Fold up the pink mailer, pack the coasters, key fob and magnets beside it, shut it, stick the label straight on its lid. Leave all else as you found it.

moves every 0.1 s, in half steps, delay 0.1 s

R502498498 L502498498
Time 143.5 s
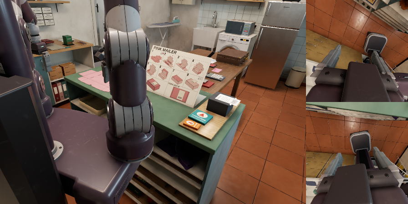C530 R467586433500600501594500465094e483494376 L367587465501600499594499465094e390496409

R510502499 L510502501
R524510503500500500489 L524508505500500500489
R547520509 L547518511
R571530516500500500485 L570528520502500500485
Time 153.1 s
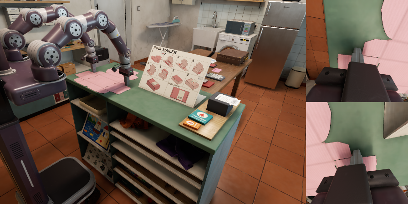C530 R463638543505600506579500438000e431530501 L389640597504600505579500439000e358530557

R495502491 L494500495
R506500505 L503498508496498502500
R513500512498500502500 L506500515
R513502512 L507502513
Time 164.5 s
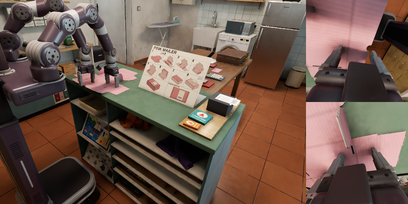C530 R437638539500600501579500439084e419524504 L393638535495600494440492420085e370517527

L504502502507500495500
L505496507
L507490511
L509482513
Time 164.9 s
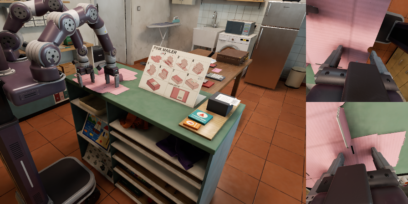C530 R437638539500600501579500439084e419524504 L394638536500600500440500420085e370516525

L511474513
L516468518
R497518494 L520466522
L527468531
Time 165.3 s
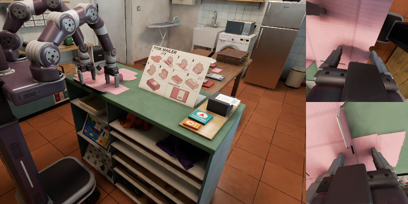C530 R437638539500600501579500439084e419524504 L395633538499600500440499420086e368513526

L534470538
L541480547
L544492553
L544508555
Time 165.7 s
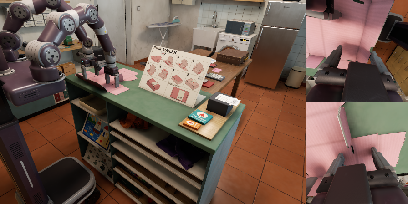C530 R437638539501600501579500438084e419524504 L399627543499600499439499421086e367512528

L540520553
L533530544
L524536535
L514536522
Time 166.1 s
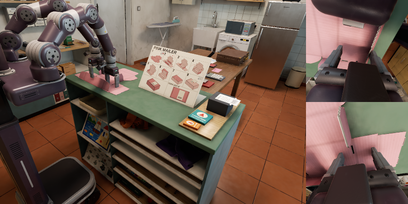C530 R437638539500600501579500438084e419524504 L409630555499600499440499420085e371519534

L505534511
L501536508
L499538506
hold
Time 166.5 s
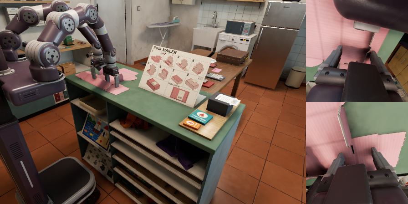C530 R437638539501600501579500438084e419524504 L410633557499600497439497421085e372523536

hold
hold
hold
hold
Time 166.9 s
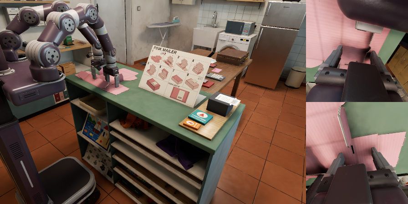C530 R437638539501600501579500438084e419524504 L410634557499600496440496420085e372524536

hold
hold
L496520502
L496512502
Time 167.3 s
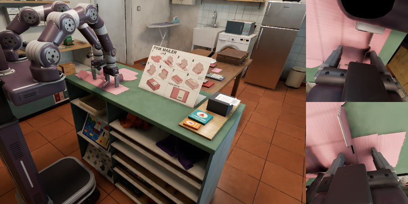C530 R437638539501600501579500438084e419524504 L411634557499600497440497420084e373524536

L491498495
L483484488506502499482
L468474478
L455474469502500498463
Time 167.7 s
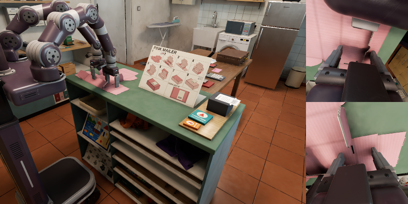C530 R437638539500600501579500438084e419524503 L409633556500600499440499420083e371521535

L446482466500500500500
L442492465500500502485
L443502467
L453506472500500500493
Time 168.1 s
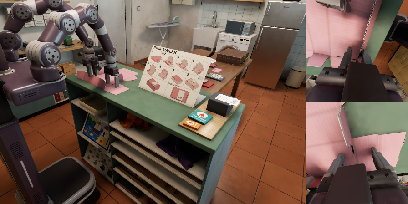C530 R437638539500600501579500438084e419524504 L398629550500600500440500420031e365513531

L468506482
L481504490
L491502495
L496502498500500502476
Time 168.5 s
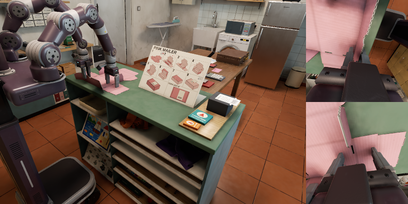C530 R437638539500600501579500438084e419524504 L391630546501600500440501420024e363510529

hold
L496502496498500502500
hold
R497516494
R495504493
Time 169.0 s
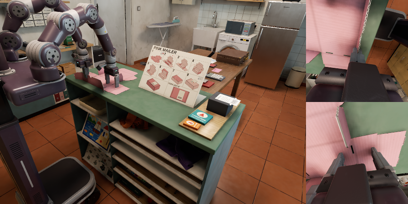C530 R437638539500600501579500439084e419524504 L391630546500600501439501421003e363510529

R493488493498498500488
R487462490498488500500
R485438488500476500474
R482434478500460500500
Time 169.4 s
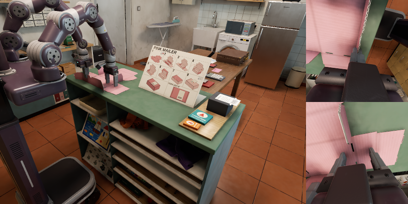C530 R436634538500600500581500441072e418521502 L391630546500600500439500421002e363510529

R479438471500448502477
R477448469498440502500
R476460467498436500490
R470474464500434500500
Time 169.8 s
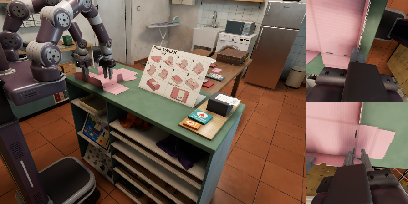C530 R432622533500600500596500473026e414509495 L391630545500600500439500420002e363510529

R466486464500436502496
R464496462498436502500
R464500462498436500496
R462502461500436500500
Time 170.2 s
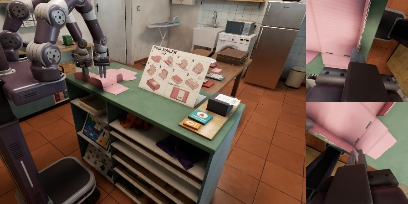C530 R425618525500600500598500521012e410504490 L391630545500600500439500420002e363510529

R462502463500438502500
R466500466500440502500
R470500466500446500493e488486497 Le500502502
R477500475500460500500e490490499
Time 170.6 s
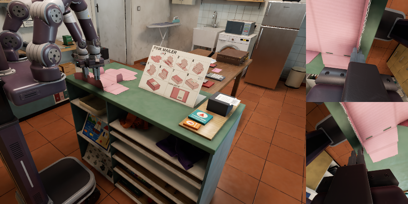C530 R418619518500600500577500563006e406501487 L391630545500600500439500420002e363510529

R484500484498474500500
R491502491498486502500
hold
R498500500500500500500e502502498 Le509498505
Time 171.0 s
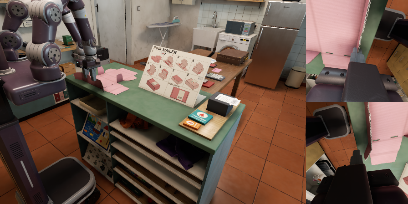C530 R414619514500600500562500579000e404499487 L391630545500600500439500420002e363510529

R498498500
hold
hold
hold
hold
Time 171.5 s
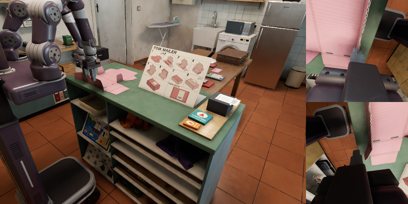C530 R414619514500600500561500579000e404499486 L391630545500600500439500420002e363510530

R502510500
R506522501
R510538499502502500500
R515544494
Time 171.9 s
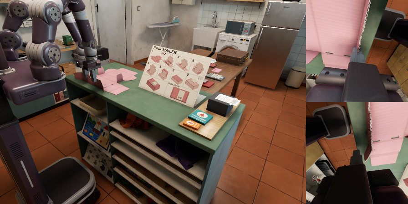C530 R415621514500600500561500579000e405501488 L391630545500600500439500420002e363510530

R531536493
R547524495
R558512507
R560502523
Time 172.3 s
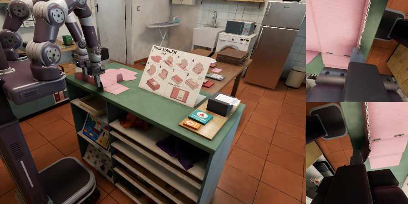C530 R422630514500600500562500578000e411507492 L391630545500600500439500420002e363510530

R548498542
R532498558 L498502500
R505498565
R481498564
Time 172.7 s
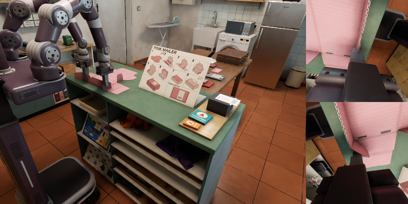C530 R432630522499600500562500578000e417511494 L391630546500600500441500420002e363510530

R456498549
R442498534
R440498511
R446500496
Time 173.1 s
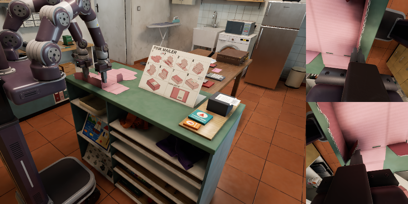C530 R424630533500600500562500578000e411513499 L391630546500600500440500420002e363510530

R463500490
R481496492
R500492498
R515486506500500502524
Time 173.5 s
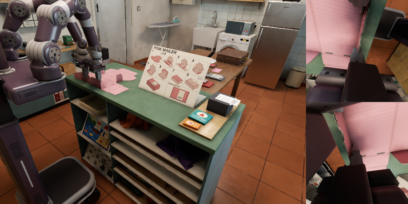C530 R417630532501600501562499578000e406512500 L390630545500600500438500421002e363510530

R531472510
R533462508500500500540
R510458497
R481456490
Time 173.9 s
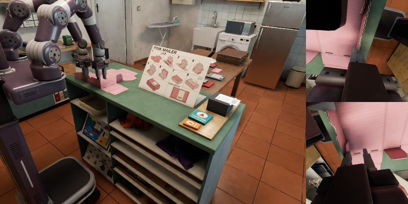C530 R422625534500600501562499578040e408510498 L390630545500600500438500421003e363510530

R455468489
R447482490
R461498492
R478512496498500502496
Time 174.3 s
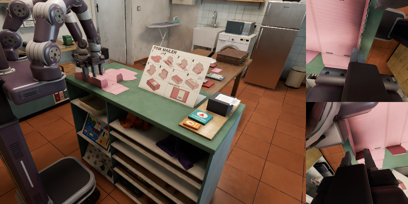C530 R415618532501600501562499578040e403504494 L391630545500600500439500420002e363510530

R492532497
R498544500500500500496
R498542498
R498528498
